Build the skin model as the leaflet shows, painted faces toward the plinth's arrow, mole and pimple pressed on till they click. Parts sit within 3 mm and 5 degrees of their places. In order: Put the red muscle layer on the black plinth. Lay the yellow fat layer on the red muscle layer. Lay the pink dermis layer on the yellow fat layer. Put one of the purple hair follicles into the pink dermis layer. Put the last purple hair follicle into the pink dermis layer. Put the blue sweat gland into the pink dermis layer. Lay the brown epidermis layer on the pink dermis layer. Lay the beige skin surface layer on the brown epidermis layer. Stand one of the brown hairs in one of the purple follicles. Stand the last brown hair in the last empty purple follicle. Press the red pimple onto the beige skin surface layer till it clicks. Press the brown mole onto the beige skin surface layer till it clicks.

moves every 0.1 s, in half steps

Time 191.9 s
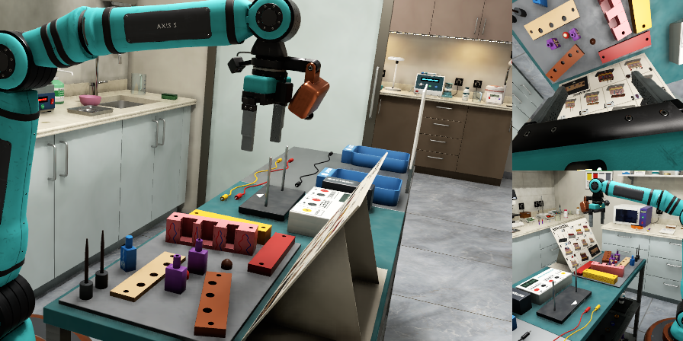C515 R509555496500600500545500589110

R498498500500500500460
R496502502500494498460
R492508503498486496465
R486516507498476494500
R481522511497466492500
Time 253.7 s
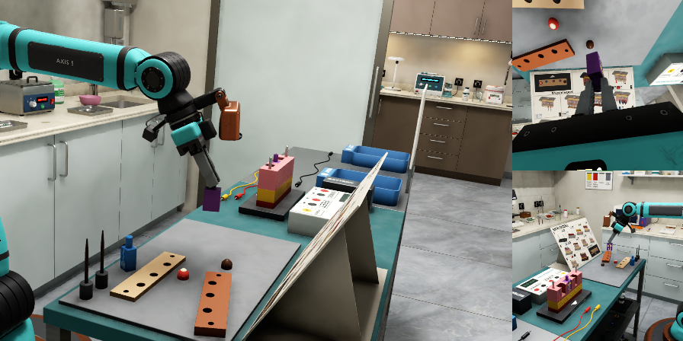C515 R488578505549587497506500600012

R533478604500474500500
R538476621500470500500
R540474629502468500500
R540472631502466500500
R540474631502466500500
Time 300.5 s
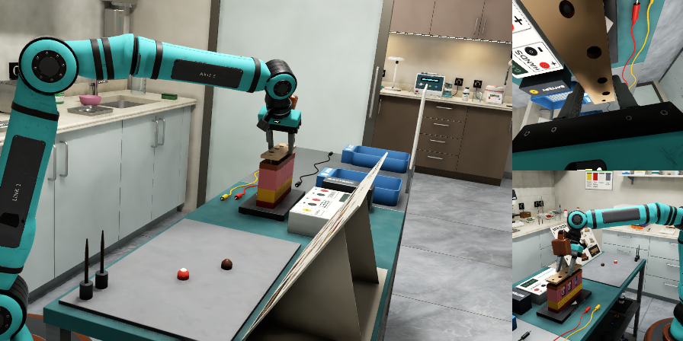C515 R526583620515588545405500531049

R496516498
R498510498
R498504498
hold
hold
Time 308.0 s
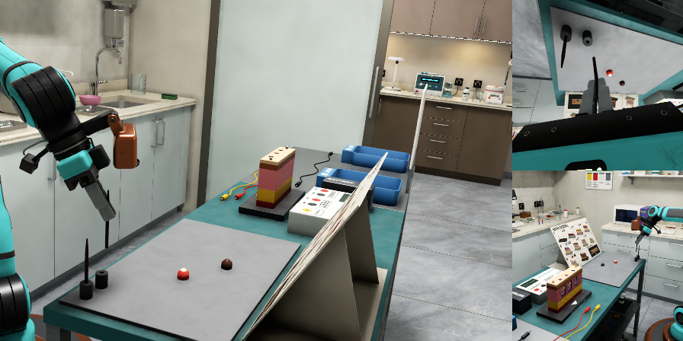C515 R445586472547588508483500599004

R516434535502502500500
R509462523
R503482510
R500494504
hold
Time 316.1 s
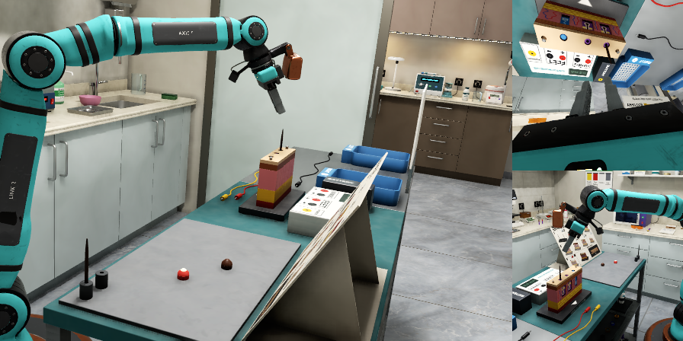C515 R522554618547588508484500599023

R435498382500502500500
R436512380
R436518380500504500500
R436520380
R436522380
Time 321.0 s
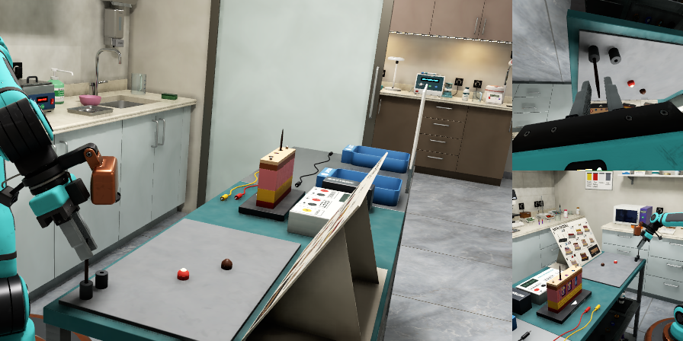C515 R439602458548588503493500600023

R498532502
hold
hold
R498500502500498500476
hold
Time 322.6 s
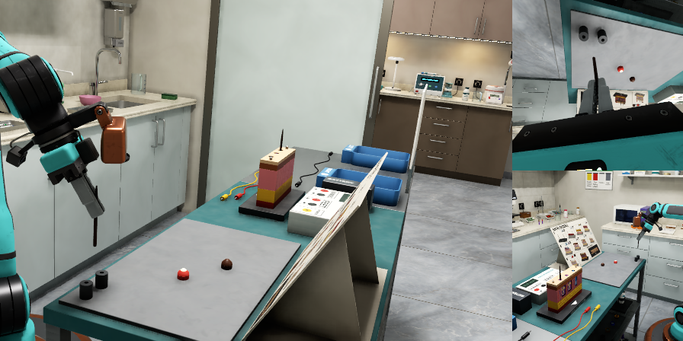C515 R442582463547588505489501599004

R511462523
hold
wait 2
R498498500
hold
R503496512500500502500
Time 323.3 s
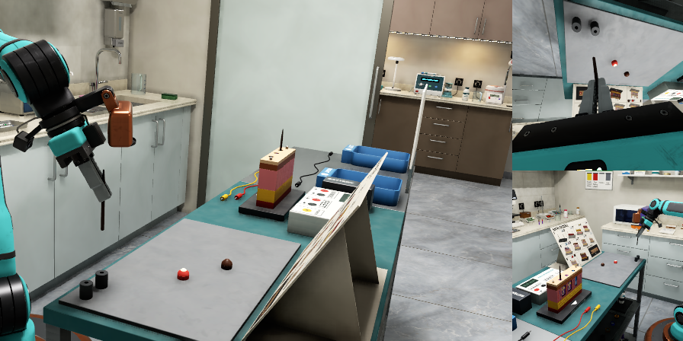C515 R443578466548588506487500599004

R514494533
R530488564
R544484591502500500500
R555482612
R562480620
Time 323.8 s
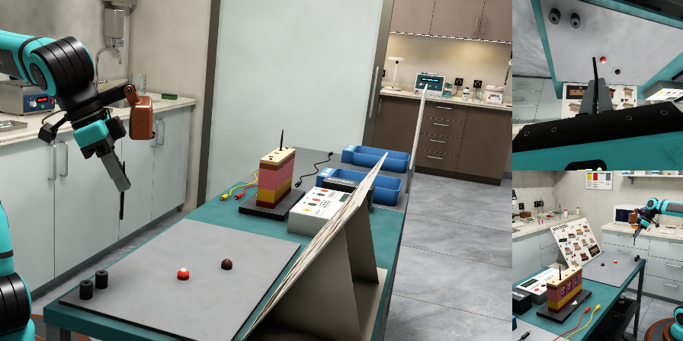C515 R450576479547588506488500599004

R564480624
R564478626
R564478626
R564478626
R564480626
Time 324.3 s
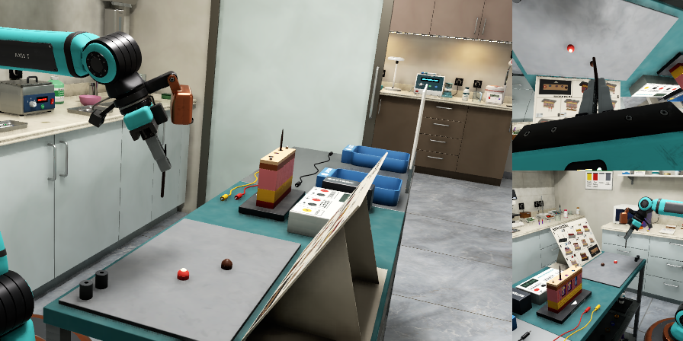C515 R464572505547588505488500599004

R564480626
R564478626
R564480626
R566480626
R566480626
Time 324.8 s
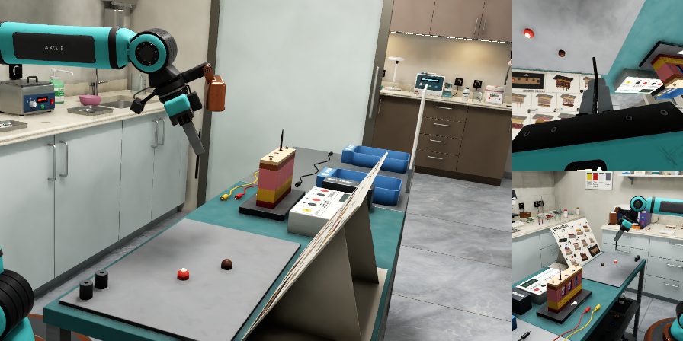C515 R478568532547588505488500599004

R566480626
R564478626
R564478626
R564480626
R564480626
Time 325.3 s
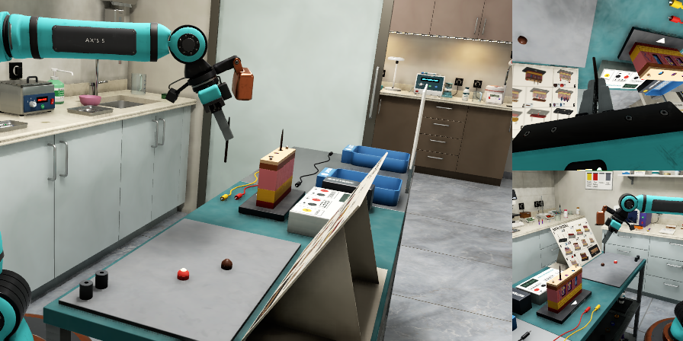C515 R492564558547588506488500599004

R566480626
R564480626
R564480624
R564480624
R564480624
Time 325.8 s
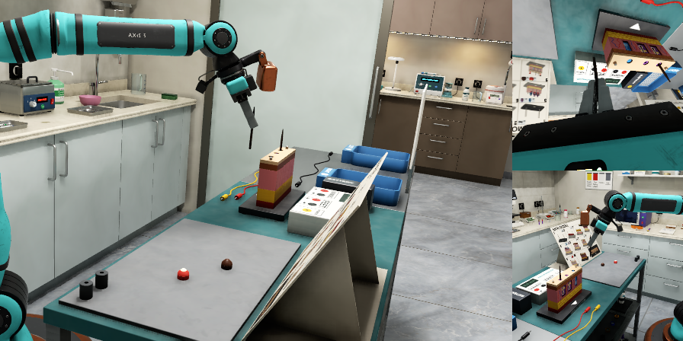C515 R506560585547588506488500599004

R564482624
R564486624
R562498620
R559512616
R546530591
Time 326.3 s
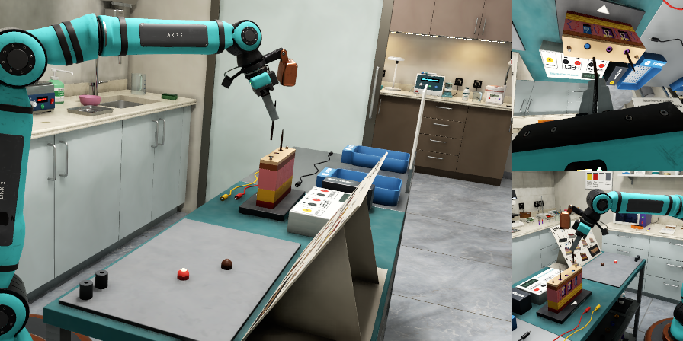C515 R520559611547588506488500599004

R526542558
R510538525
R500522506
hold
hold
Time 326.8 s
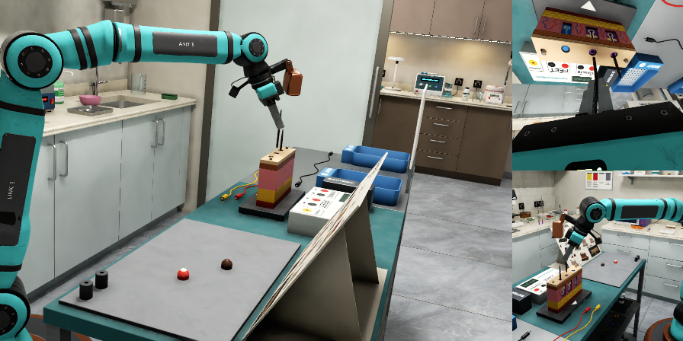C515 R524566618547588506488500599004

hold
hold
R498508498
R498518498498500500500
R498524498
R496524500
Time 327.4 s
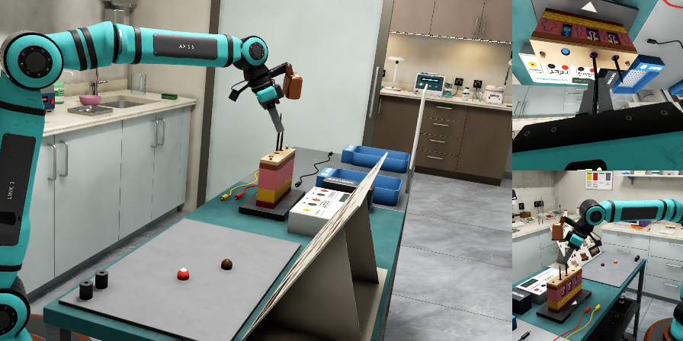C515 R524569618547588506488500599004

R496522500
R496524500
R498536500
R498548498
R498548498
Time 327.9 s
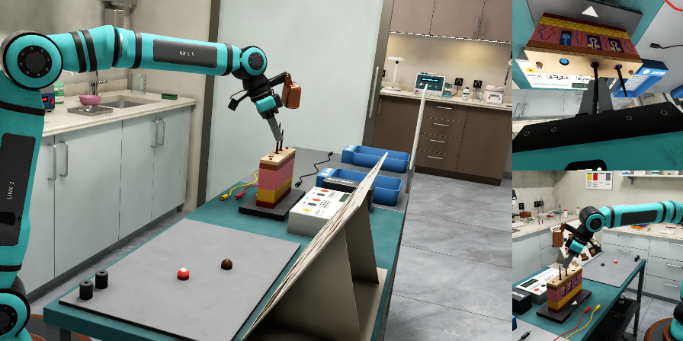C515 R524576618547588505488501599004

R496538498
R496520500
R496508500
hold
hold
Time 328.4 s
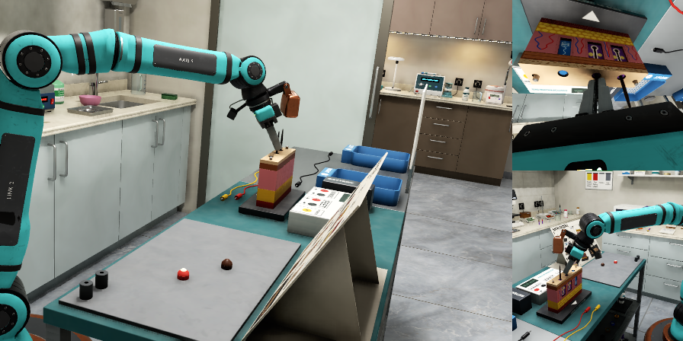C515 R524581618547588506488500599004

R498500500500500500514
hold
hold
hold
R496484498
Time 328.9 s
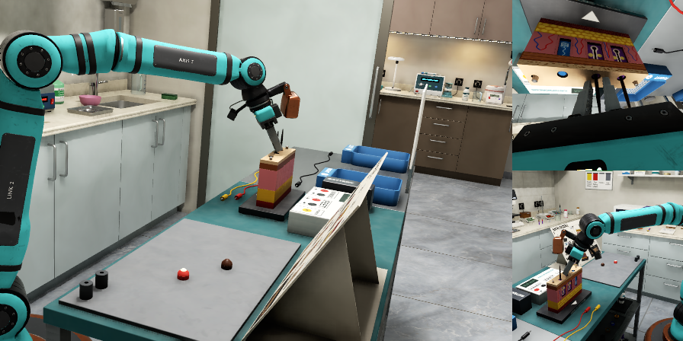C515 R524582618547588505488501599018

R496462498
R496430498
R498398498
R493384486
R484384461
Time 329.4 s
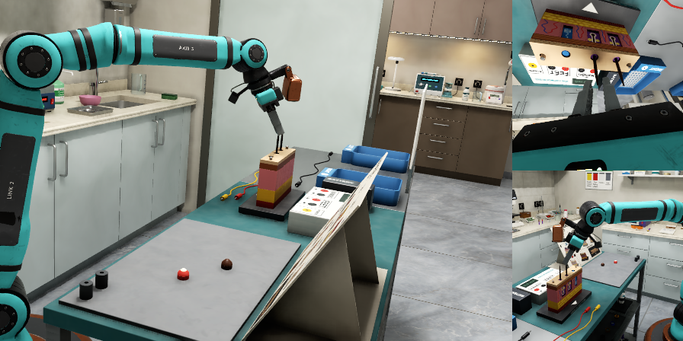C515 R524567618547588506488500599018

R473410428500502500522
R462446399
R457484383
R454512377
R454528377
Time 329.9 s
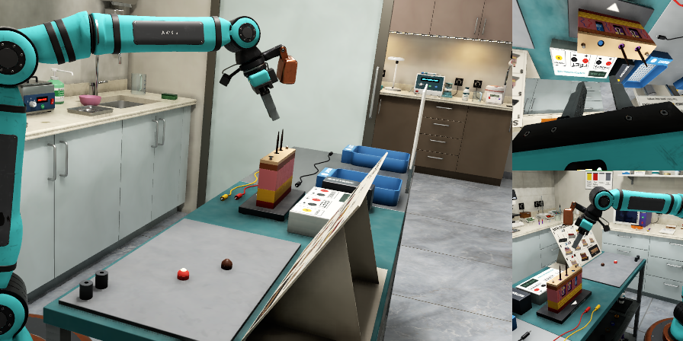C515 R517557598547588505488500599040

R454536377500502500500
R454538377
R454540377
R454540379
R456540379
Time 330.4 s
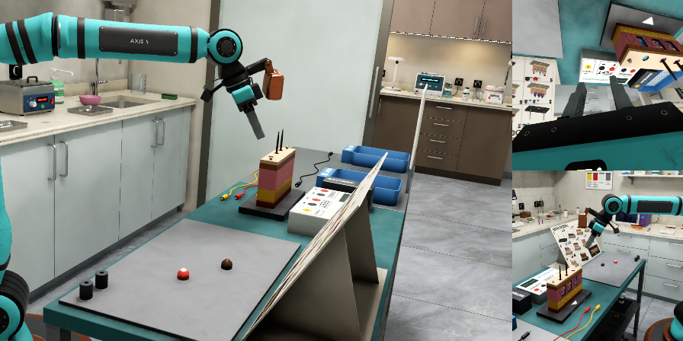C515 R508566572547588506489500599040

R456542379498502500500
R456542377
R454542377
R454540377
R454540379
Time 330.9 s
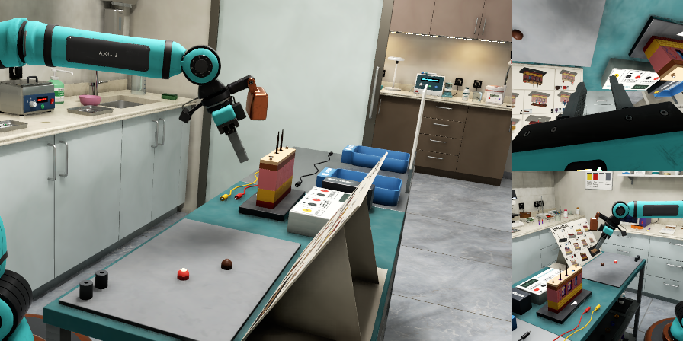C515 R499575546548588505489500599040

R456540379498502502500
R456542379
R458542379
R456542379500502500500
R456540379
